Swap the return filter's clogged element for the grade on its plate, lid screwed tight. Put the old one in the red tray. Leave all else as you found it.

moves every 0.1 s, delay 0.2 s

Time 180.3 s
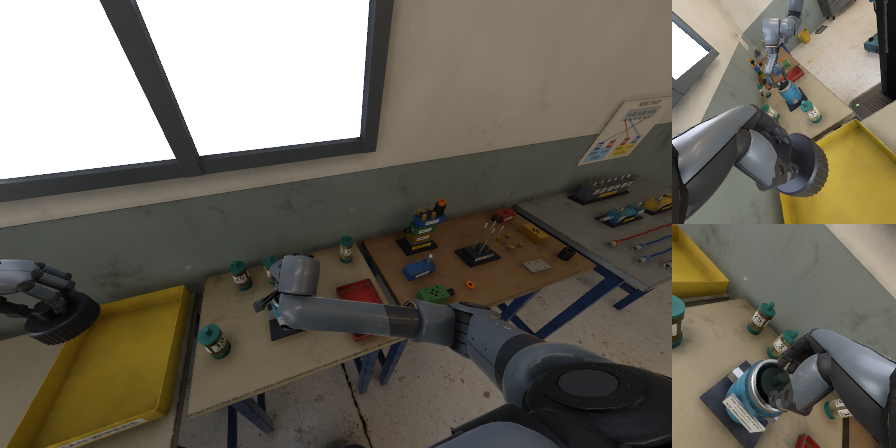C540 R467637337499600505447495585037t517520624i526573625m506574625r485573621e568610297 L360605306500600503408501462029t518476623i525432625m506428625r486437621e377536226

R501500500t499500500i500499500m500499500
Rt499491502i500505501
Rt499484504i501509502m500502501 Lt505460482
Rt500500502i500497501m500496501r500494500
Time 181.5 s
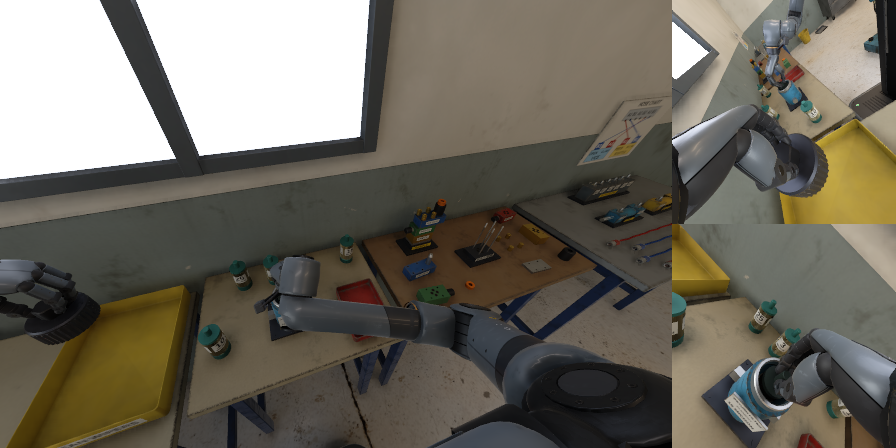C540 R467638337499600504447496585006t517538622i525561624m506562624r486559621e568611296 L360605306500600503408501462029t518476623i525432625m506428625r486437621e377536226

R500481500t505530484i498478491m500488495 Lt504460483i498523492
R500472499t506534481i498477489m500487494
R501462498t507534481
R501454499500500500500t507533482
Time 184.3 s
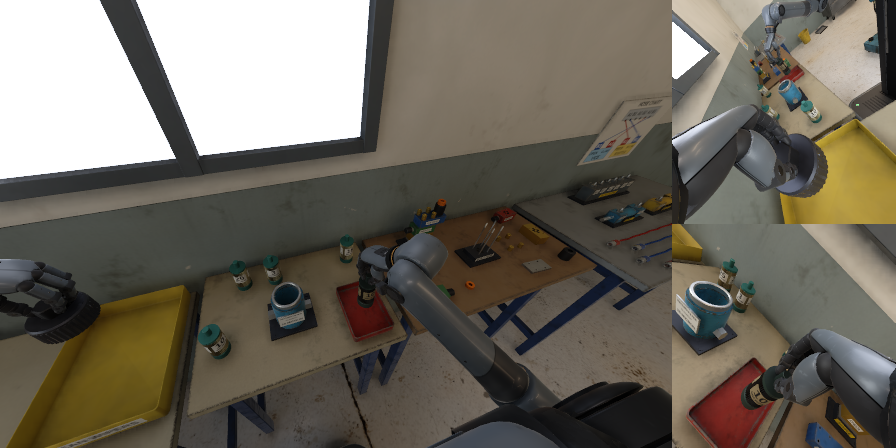C540 R525629342498600505447495585005t517539622i525560624m506561624r487557621e592619256 L360605306500600503408501462029t516476623i525432625m506428625r486437621e377536226

R500518498
R500523497
R501523498
R501518499500500500500 Lt507460483m500519492
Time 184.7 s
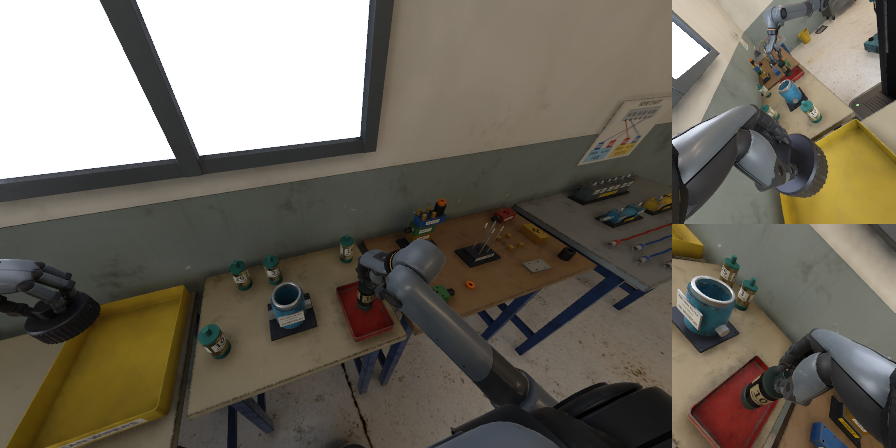C540 R525634341498600505447495585005t517539622i525560624m506561624r487557621e592619254 L360605306500600503408501462029t516476623i525432625m506428625r486437621e377536226

R501512500
R500505500
R500501500
hold
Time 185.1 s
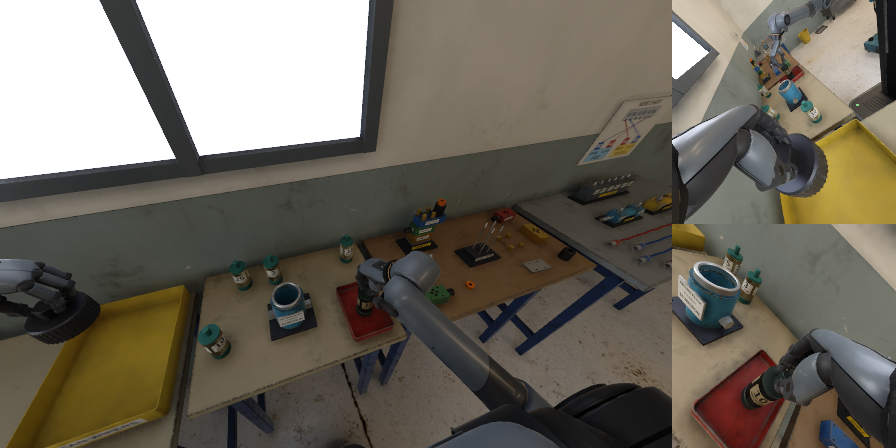C540 R525641341498600505447495585005t517539622i525560624m506561624r487557621e592620250 L360605306500600503408501462029t517476623i525432625m506428625r486437621e377536226

hold
Rt504521491i499485494m500492497
Rt501508497i500495498m500497499
R500498500t500499500i500501500m500501500r500501500
R500495500t500499500i500501500r500502500
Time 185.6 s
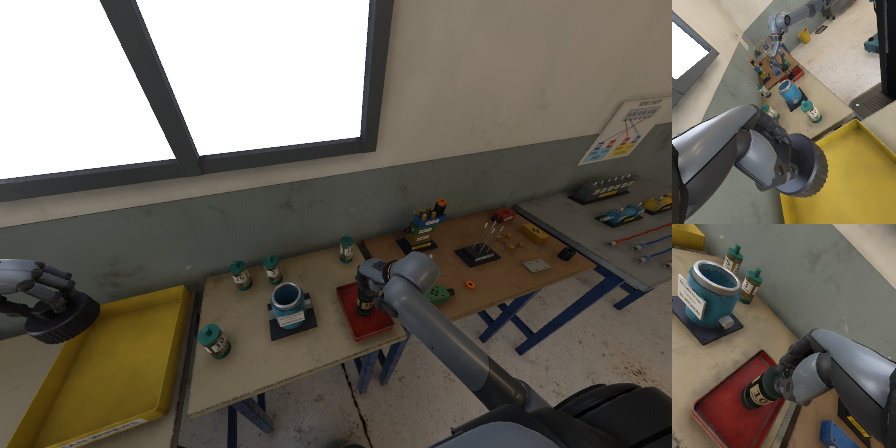C540 R525641341498600505447495585005t517538622i525560624m506561624r487557621e592620250 L360605306500600503408501462029t517476623i525432625m506428625r486437621e377536226

R501486499t500499500i500501500m500502500r500503500
R499476499t500498500i500502500m500502500r500503500
R487468496t500493500i501505500m500506500r499507500
R474468492t500488500i501509500m500509500r499510500
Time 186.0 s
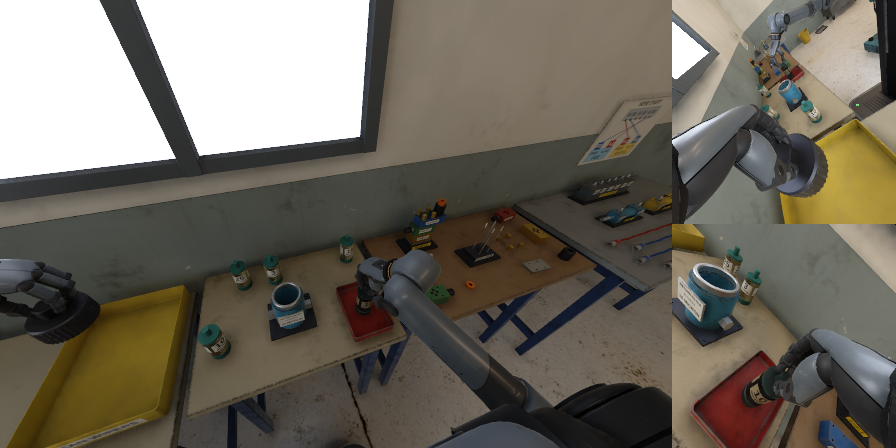C540 R525639341499600505447495585010t517536623i525562624m506563624r486558621e592619251 L360605306500600503408501462029t517476623i525432625m506428625r486437621e377536226

R461481488t500490501i501506500m500506500r499510500
R451495485499499500500t500493501m500502500
R447502484500497500500
R447502484500495500500
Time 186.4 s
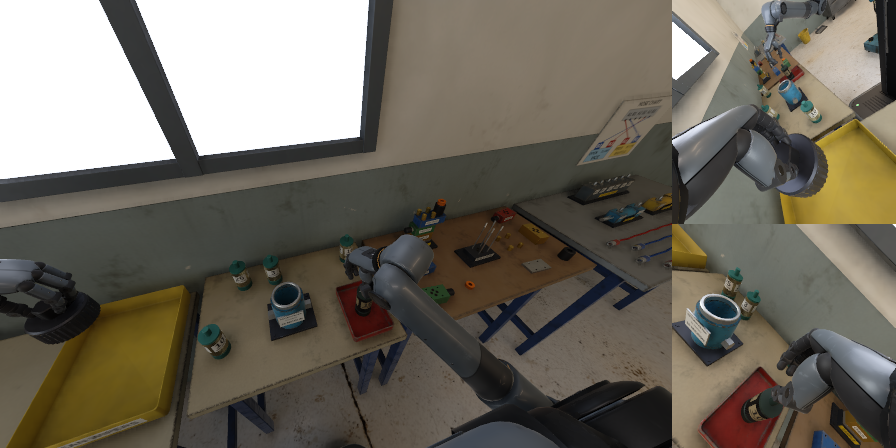C540 R515627338498600505447495585028t517526623i526570624m506571624r486568621e587621260 L360605306500600503408501462029t517476623i525432625m506428625r486437621e376536226

R449503484500494500500
R448503485500492501500
R448503485500490501500
R448502484500489500500
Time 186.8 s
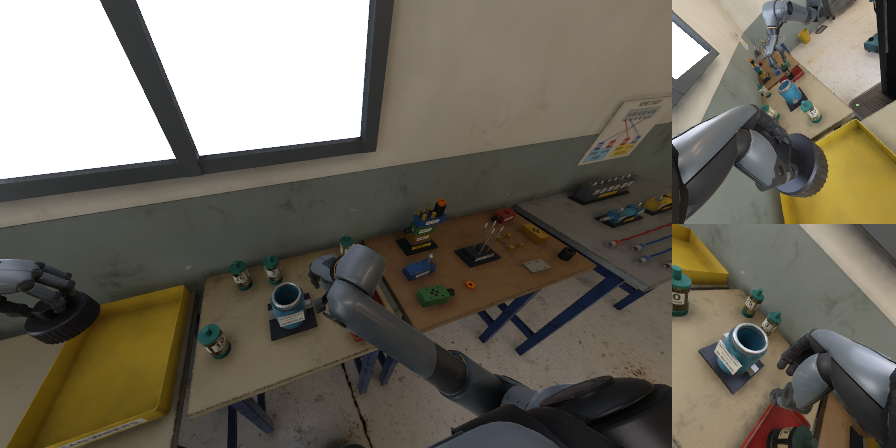C540 R492628331499600505442495581031t517523624i526570624m506570624r485571621e575624269 L360605306500600503408501462029t517476623i525432625m506428625r486437621e377536226

R448502484500487500500
R448503484500485501500
R449503484500486501500
R448502484499487501500e470490521
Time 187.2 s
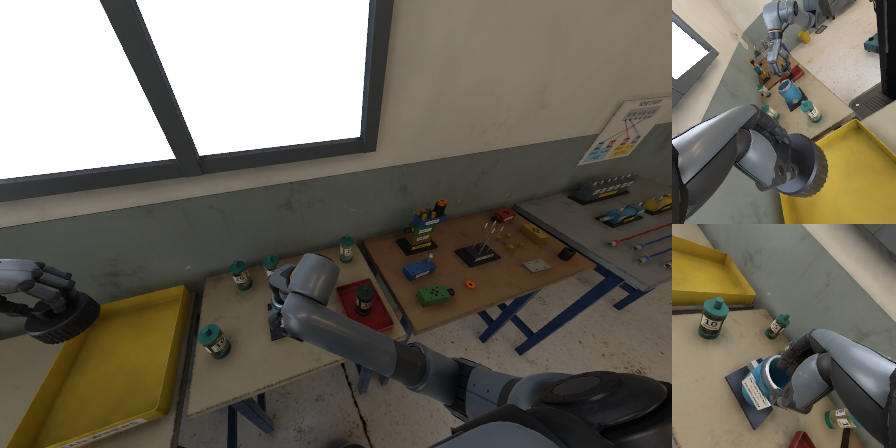C540 R469629325499600505430496571031t517523624i526570624m506570624r485571621e561624277 L360605306500600503408501462029t517476623i525432625m506428625r486437621e377536226

R448502485499489501500e475482532
R448503485500490501500e476474539 Lt505460483
R449503485500492501500e474470538
R452502486500494501500e471468533
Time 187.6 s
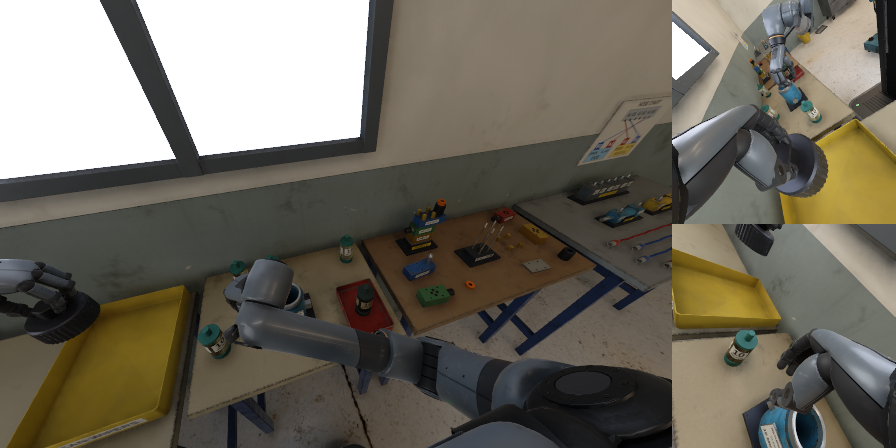C540 R446630318498600504417496556031t517523624i526570624m506570624r485571621e549619287 L360605306500600503408501462029t517476623i525432625m506428625r486437621e377536226

R461501489e474474523
R472501492499498501500e479484510
R486500495
R496499498
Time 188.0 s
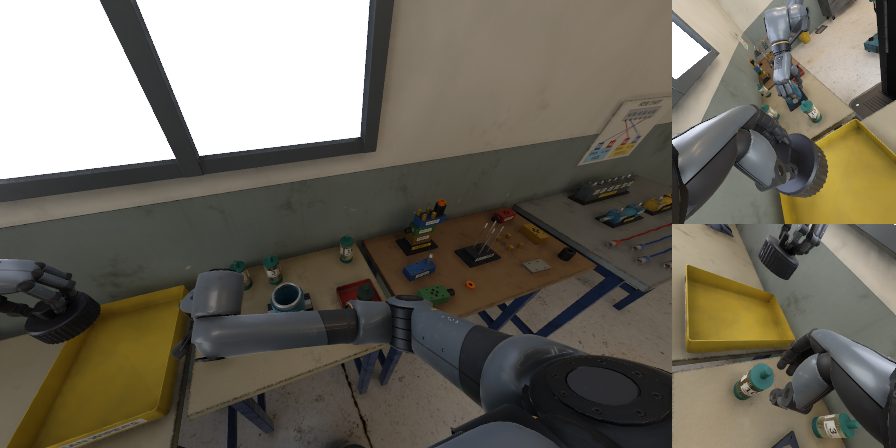C540 R426632312497600504412496548031t517523624i526570624m506570624r485571621e537607300 L360605306500600503408501462029t517476623i525432625m506428625r486437621e377536226

hold
hold
hold
hold
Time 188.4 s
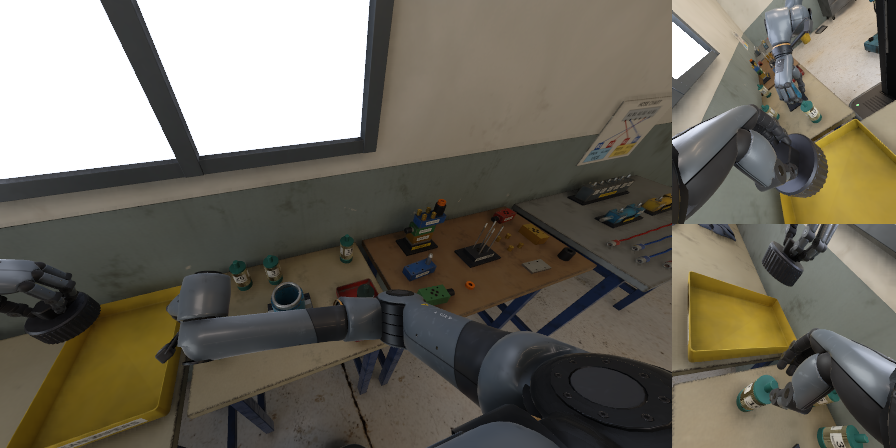C540 R421632311497600503412496547031t517523624i526570624m506570624r485571621e533605301 L360605306500600503408501462029t517476623i525432625m506428625r486437621e377536226

R500507503
R499514505
R500518504501500501500
R500517502
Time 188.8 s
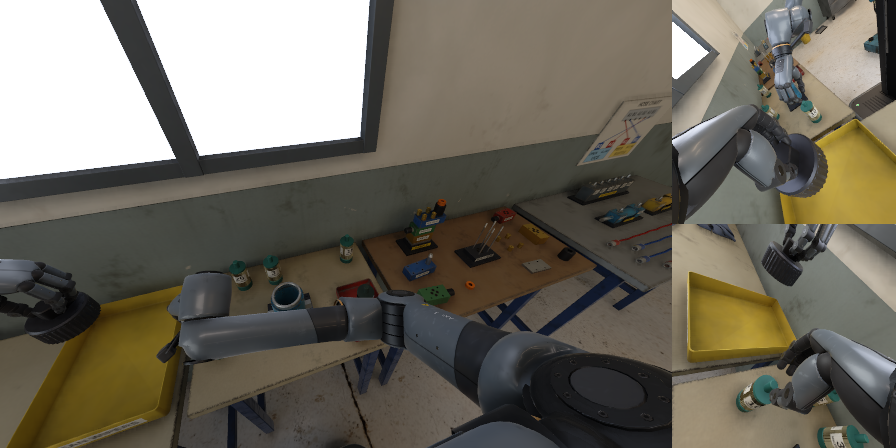C540 R422633311497600503412496547031t517523624i526570624m506570624r485571621e534606301 L360605306500600503408502462029t517476623i525432625m506428625r486437621e377536226

R500517501
R500515500
R501509500
hold
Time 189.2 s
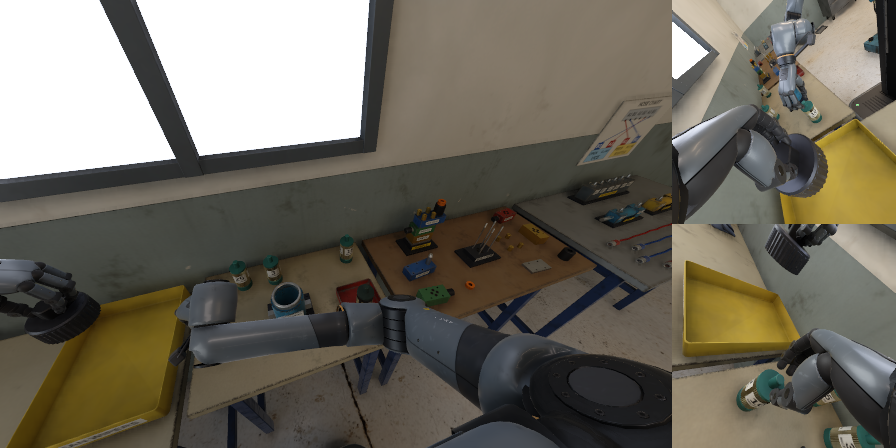C540 R421641313496600504412494547031t517523624i526570624m506570624r485571621e534607299 L360605306500600503408501462029t517476623i525432625m506428625r486437621e377536226

hold
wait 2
R500500499t500504500i500498500m500498500r500496500
R500499498t500509500i499493500m500493500r501491500
Rt500513500i499489500m500489500r501487500
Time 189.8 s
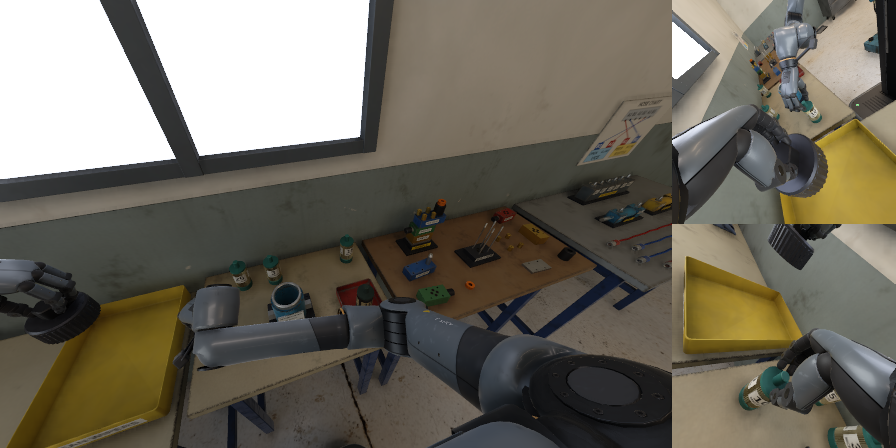C540 R421643313496600504412494547031t517523624i526570624m506570624r485571621e535608299 L360605306500600503408501462029t517476623i525432625m506428625r486437621e377536226

Rt500508500i499492500m500492500r500496499
R501500500t501504499i500498500m500499500r500496499
Rt501508497i500496498m500499499r500497500
hold
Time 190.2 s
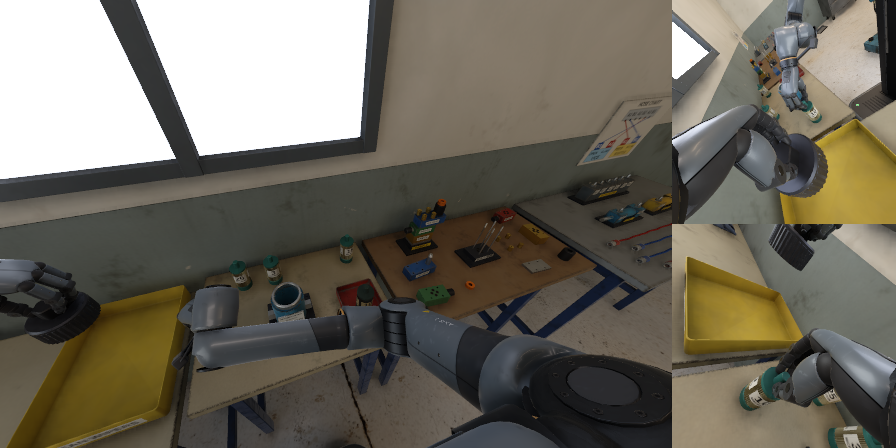C540 R421643312496600504412494547011t516533624i525561625m506561624r486560621e535608298 L360605306500600503408501462029t517476623i525432625m506428625r486437621e377536226

R500498500t500505499i500497499m500499500r500497500
R500490500i500496499m500499500
R500480499t501506499i500495499m500498500
R501467499t501508497i500494498m500498499
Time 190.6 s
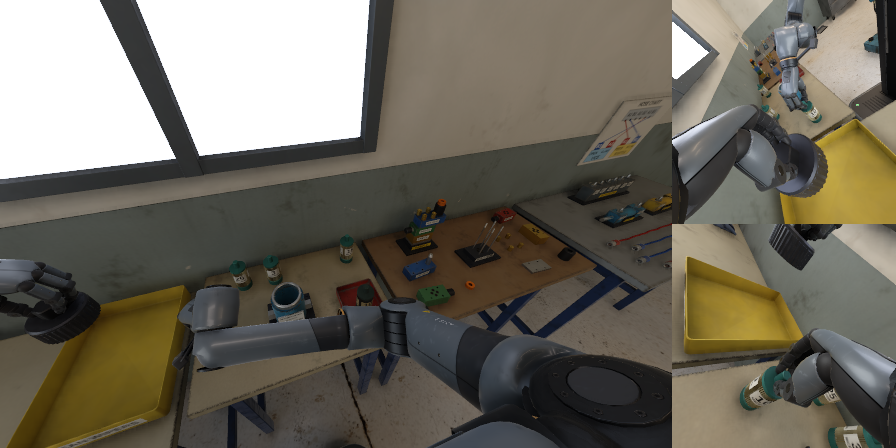C540 R421643313496600504412495547009t517536623i525561624m506561624r487557621e535608298 L360605306500600503408501462029t517476623i525432625m506428625r486437621e377536226

R501457500m500498499e495480517
R501451500500502499500t502510497i499493498m500497499e495465529
R501449501500503499500t502511497m500497499e494463528
R507450504499504500500i499492498e497473519
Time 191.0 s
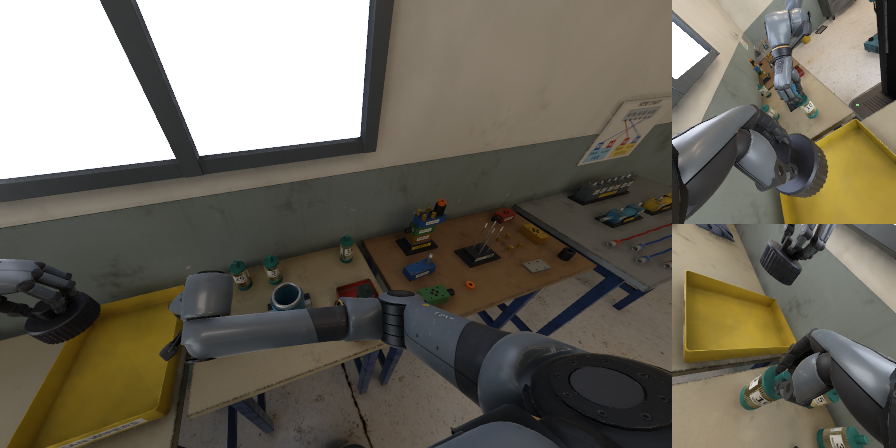C540 R421630312496600504412494547008t516536623i525560624m506561624r487557621e534604302 L360605306500600503408502462029t517476623i525432625m506428625r486437621e377536226

R514454507499505500500t502512496i499491497m500496498r500499500e502485510
R527466514500506500500m500495498e512499504
R538480520500507500500r500499500
R545493524500508499500
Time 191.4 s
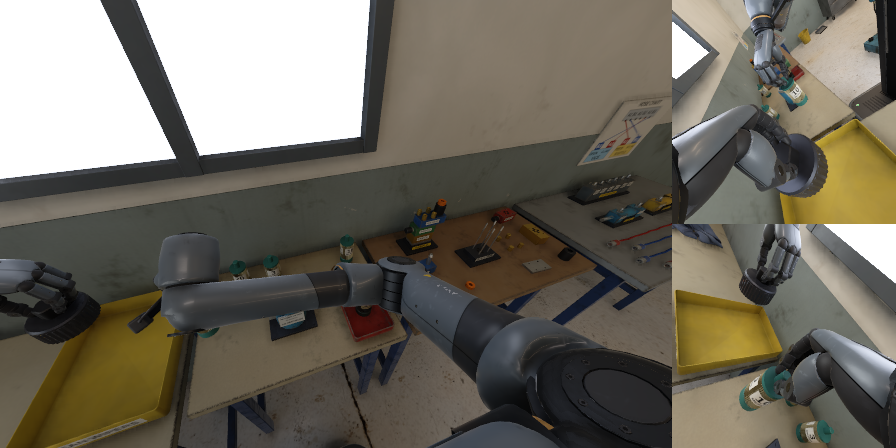C540 R424609314496600504415495552007t516537623i525560624m506561624r487556621e533592311 L360605306500600503408502462029t517476623i525432625m506428625r486437621e377536226

R546500525500508499500
R545504524500507500500
R545504524500506500500
R545503523500505499500
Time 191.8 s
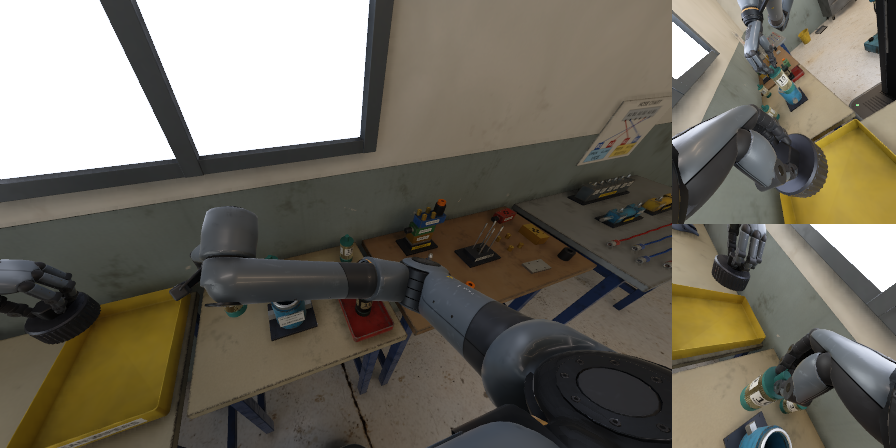C540 R442604323497600504421495561007t516537623i525560624m506560624r487556621e546595312 L360605306500600503408502462029t517476623i525432625m506428625r486437621e377536226

R542503522500504499500
R534502517
R524501512500501500500
R512501507500501500500
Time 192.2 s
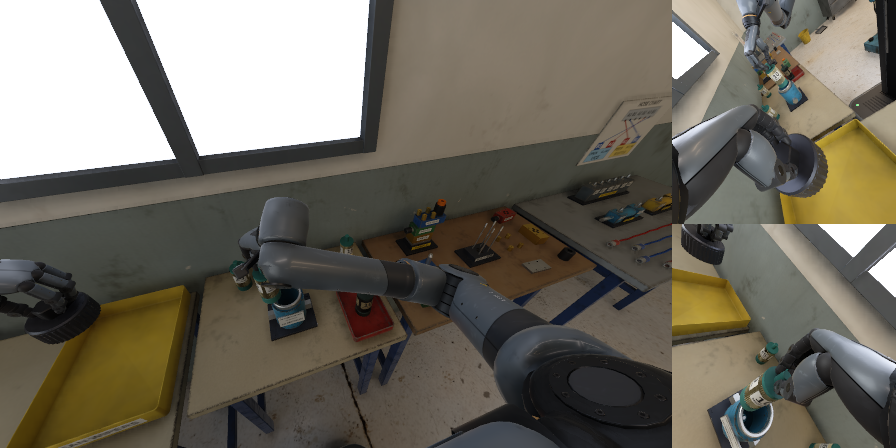C540 R461606334497600504426495567007t516537623i525560624m506560624r487556621e563598310 L360605306500600503408502462029t517476623i525432625m506428625r486437621e377536226

R504500502
hold
hold
R500511500
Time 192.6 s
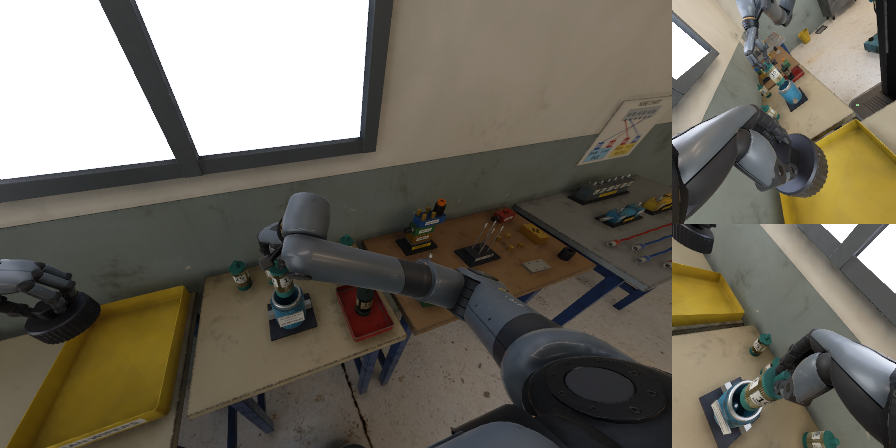C540 R467607337497600504427495568007t516537623i525560624m506560624r487556621e569598308 L360605306500600503408501462029t517476623i525432625m506428625r486437621e377536226

R500524500500500499500
R501535500e508508491
R500541500e510510489
R500544499
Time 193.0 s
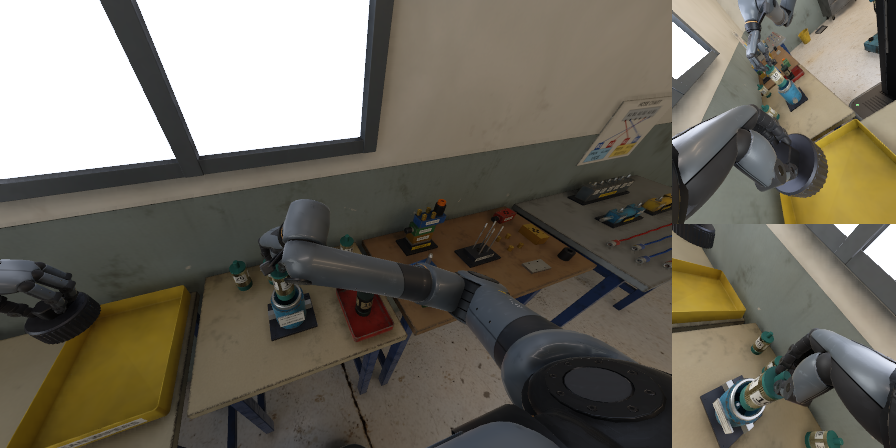C540 R467611337498600504427495568007t516537623i525560624m506560624r487556621e569600307 L360605306500600503408501462029t517476623i525432625m506428625r486437621e377536226

R501542499
R501532499
R501522499
R500515500
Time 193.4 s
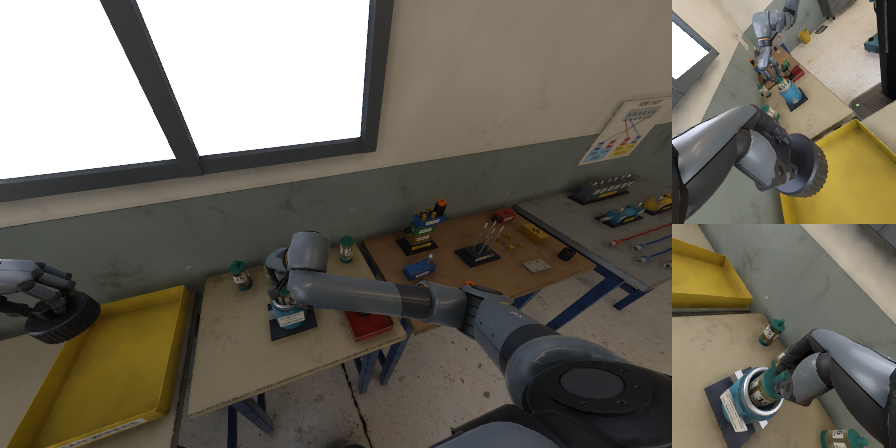C540 R467630337498600504427496568007t516537623i525560624m506560624r487556621e573605301 L360605306500600503408501462029t517476623i525432625m506428625r486437621e377536226

R500513500
R501513499
R502515499
R501511500500500500500
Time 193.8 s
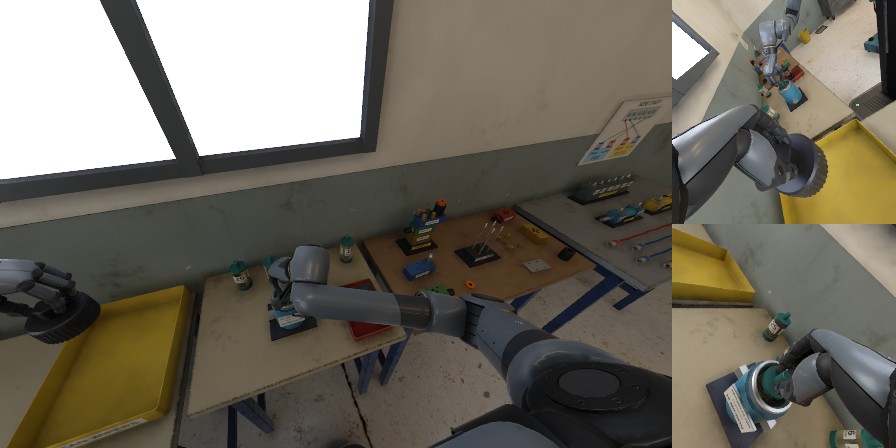C540 R467637338498600505427495568007t516537623i525560624m506560624r487556621e573607299 L360605306500600503408501462029t517476623i525432625m506428625r486437621e377536226

hold
hold
Lt505461483m500520491
hold
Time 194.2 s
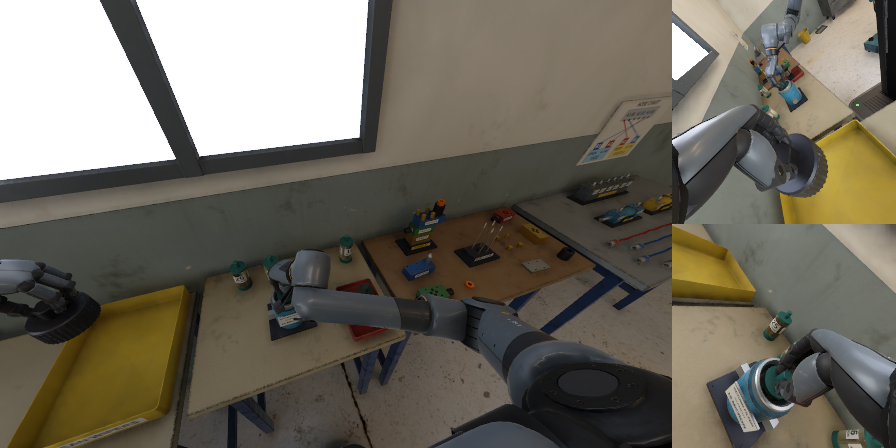C540 R467639338497600506427494568006t516537623i525560624m506560623r487556621e573608299 L360605306500600503408501462029t517476623i525432625m506428625r486437621e376536227

R501506500
R501503500
R500500500
R500498500
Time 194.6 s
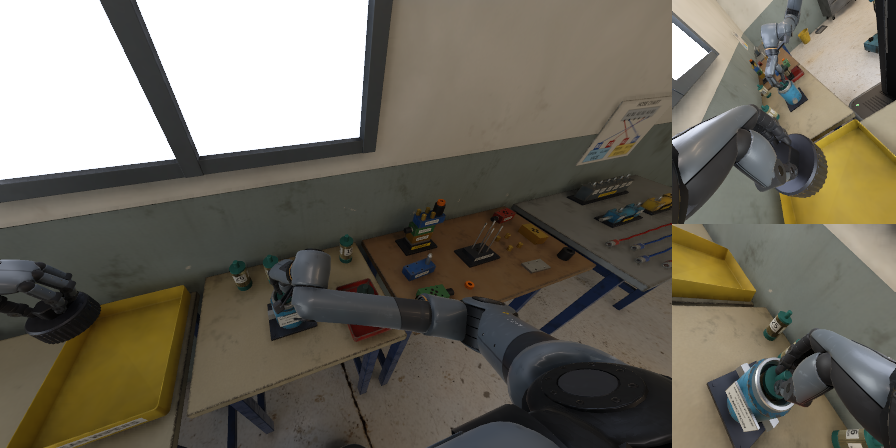C540 R467639338497600505427494568006t516537623i525559624m506560623r487556621e573607298 L360605306500600503408501462029t516476623i525432625m506428625r486437621e376536227

R500498499
R500498499
hold
Rt503512496m500495498
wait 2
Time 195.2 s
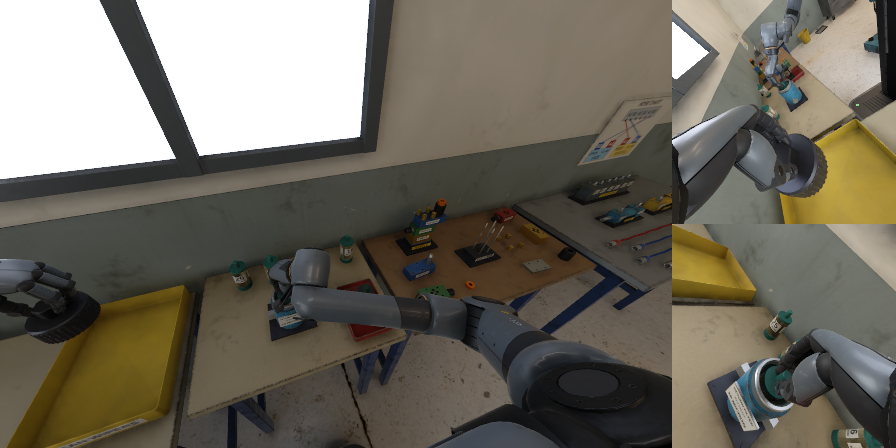C540 R467638337498600505427495568007t516536623i525560624m506560624r487556621e573607298 L360605306500600503408501462029t516476623i525432625m506428625r486437621e377536226

R500499500t502506498i500496499m500498499 L511499502
Rt499500500i500499500m500501500 L524500506
Rt500499500i500501500r500501500 L538501510
R501497499t500499500i500502500m500502500r500502500 L547501513
R501488499500501500500t500498500i500502500m500502500r500503500 L551501514
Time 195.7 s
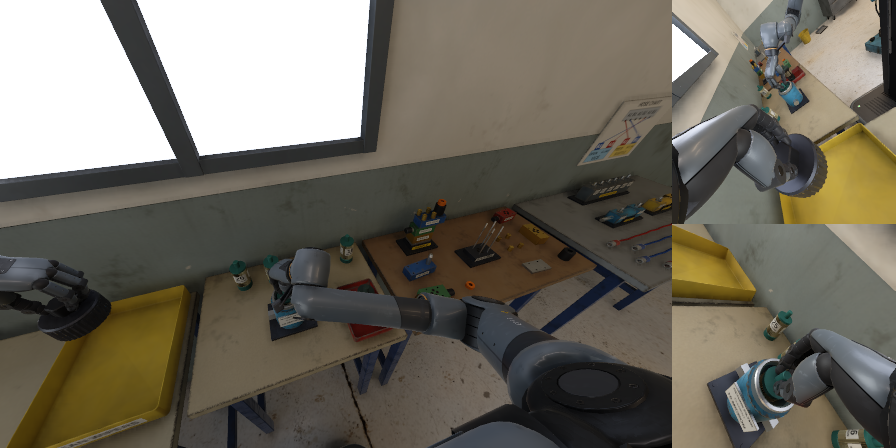C540 R467638337498600505427495568009t516535623i525560624m506561624r487556621e574607298 L367606308500600503408501462029t516476623i525432625m506428625r486437621e377535225

R502477500t500498500i500503500m500503500r500504500 L552501514
R506465502500502500500t500490500i501508500m500509500r499513500 L552501514e502494507
R513458504499504499500t501485500i501514500m500514500r498518500 L552502514e503493512
R526463507499506499500t501482500i502516500m500516500r499514500 L552501515
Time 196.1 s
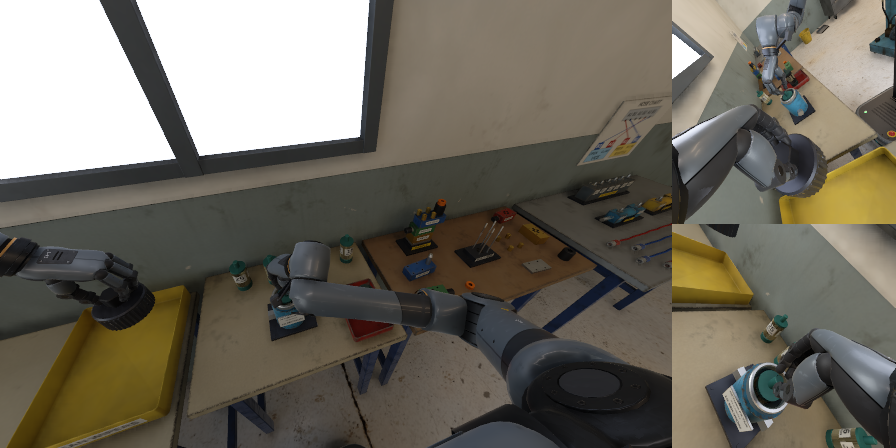C540 R467631337498600505428495569015t516533623i525564624m506564624r486560621e573606300 L388607314500600503408501462029t516476623i525432625m506428625r486437621e377534225

R538472511499507500500m500510500r499512500e526487500 L552501515
R545480513499508500500 L552501514501501499500
R548484514499509499500 L553501514
R549486514499511499500r500502500 L552502514
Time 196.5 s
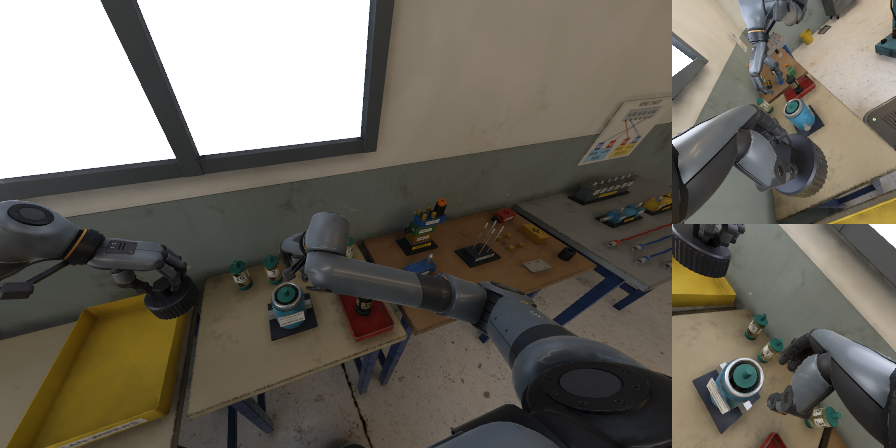C540 R480616341498600504435496575049t517515623i527580624m506580624r485578621e579601302 L411608320500600503408501462029t516476623i525432625m506428625r486437621e379531231

R548486514499512499500 L551502514
R547486515499512499500 L551501514
R547486515499512499500 L552501514
R548486514499512499500 L551502514e516495533
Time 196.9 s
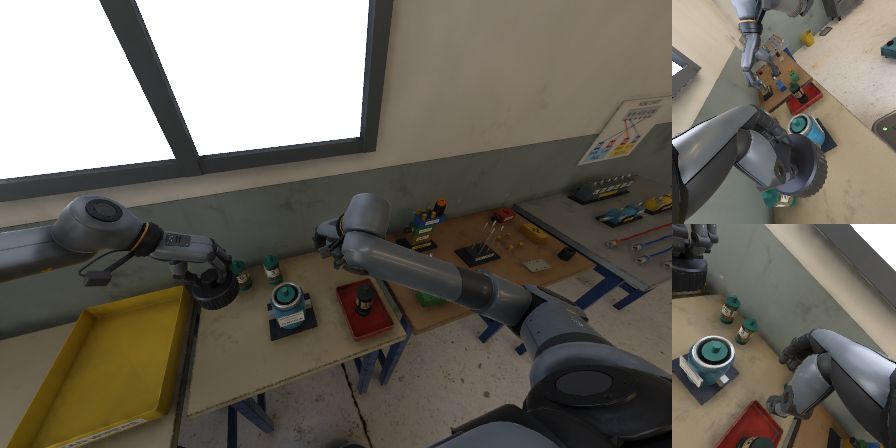C540 R501610347499600503448497585051t517513623i527581624m506581624r484581621e592597296 L433609326501600503407502463029t516476623i525432625m506428625r486437621e381530241

R549486514499511499500 L551503514e519494534
R548486514499509500500 L550506514
R548485514499507500500 L546511513
R547485514499506499500 L532515509
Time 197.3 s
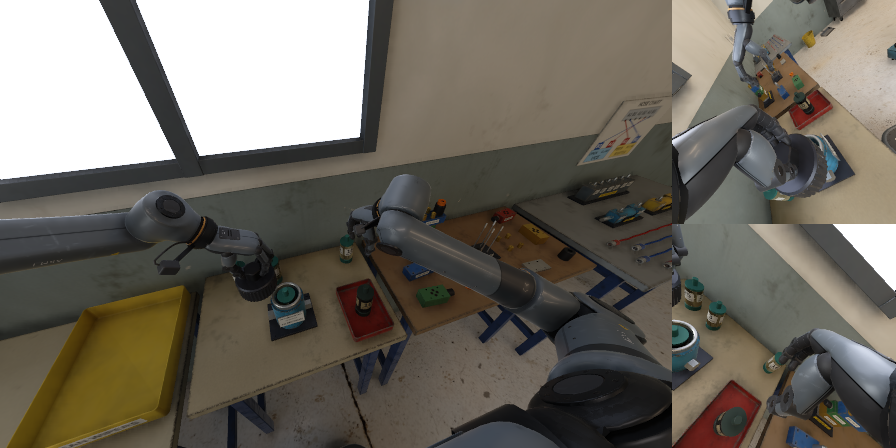C540 R522604353500600501463499593051t517513623i527581624m506581624r484581621e603592289 L455611333501600503407502463029t516476623i525432625m506428625r486437621e388529255

R544487514500504499500 L517517505
R535489510500503499500 L505512501
R524492506
R512495503 L499499499
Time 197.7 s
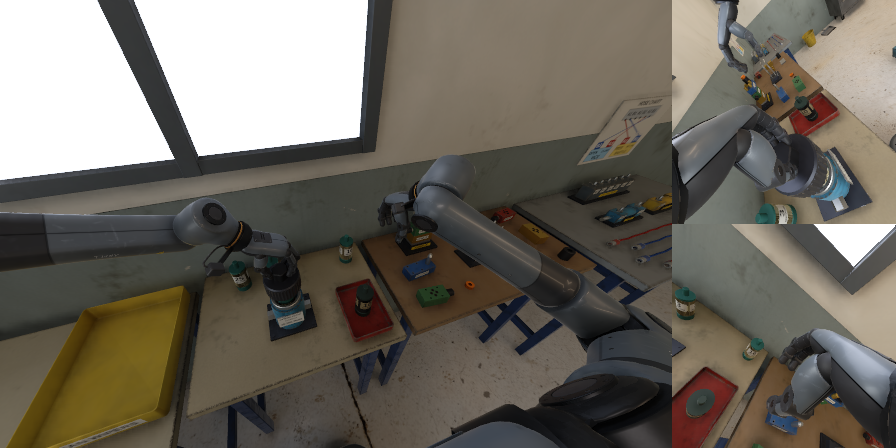C540 R541599359500600500470500595051t517513623i527581624m506581624r484581621e610589281 L468618336501600503407502463029t516476623i525432625m506428625r486437621e394531266

hold
hold
R500500500
L499500500
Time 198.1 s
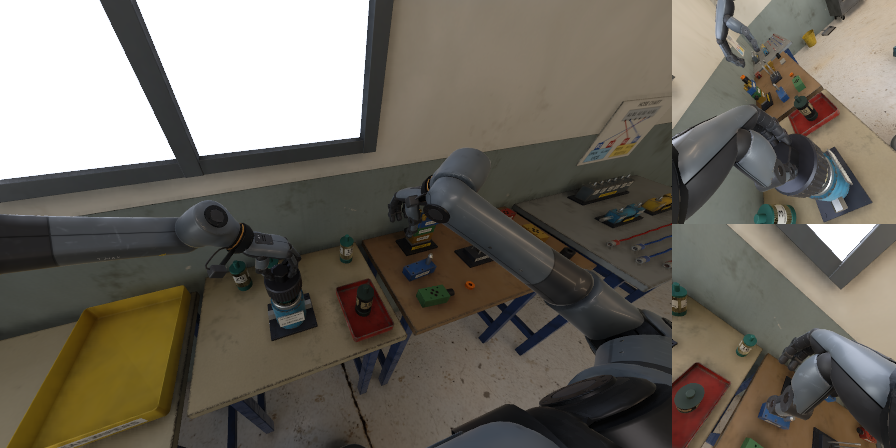C540 R546597360501600500471500596051t517513623i527581624m506581624r484581621e612588279 L468618336501600503407502463029t516476623i525432625m506428625r486437621e395531267

L499508499
L499517499
R500500500 L499520500
L500519501
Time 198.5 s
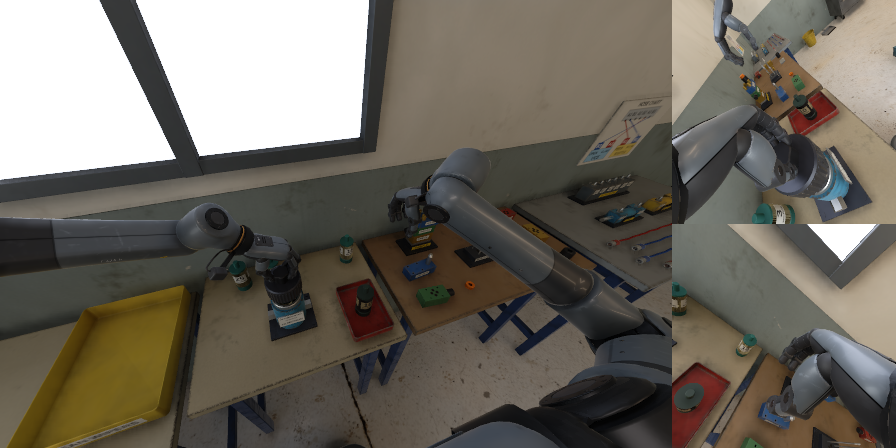C540 R546597360501600500471500596051t517513623i527581624m506581624r484581621e612588280 L468621336501600503407502463029t516476623i525432625m506428625r486437621e395532267

L500516500
L500511499500502501500
L500504499501507501500
L499500500500514500500
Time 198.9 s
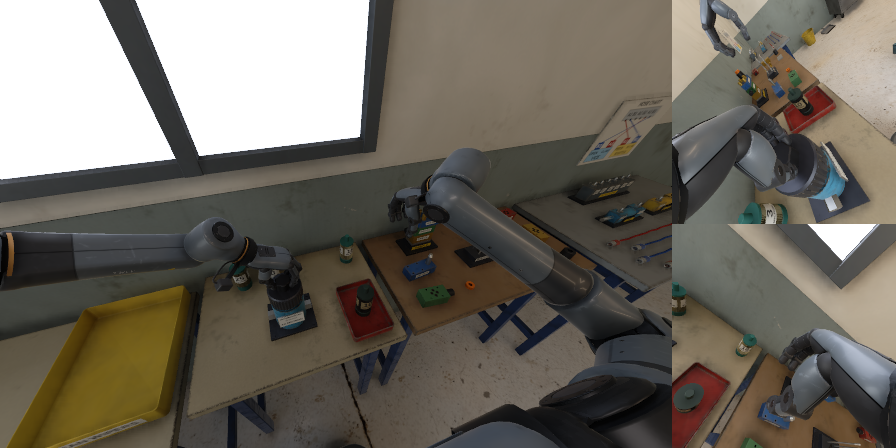C540 R546597360501600500471500596051t517513623i527581624m506581624r484581621e612588279 L467629336501600503407502463030t516476623i525432625m506428625r486437621e395538269

L498500500500524500500
L498500500500533500500
L497500500500543501500
L497500500500552501500
